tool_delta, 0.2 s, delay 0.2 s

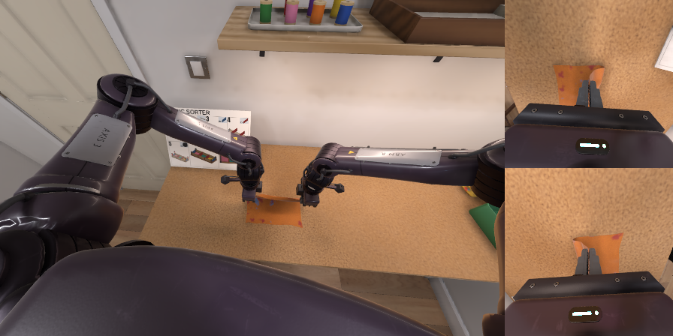R 208 641 299, 0 100 6, -9 6 -99, 2. L -8 641 318, 1 100 6, 9 -6 99, 2. Base. Camera 730, 0 81 59, 100 0 0

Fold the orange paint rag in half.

R502534525498500500498 L502466525502500500498 B500500500
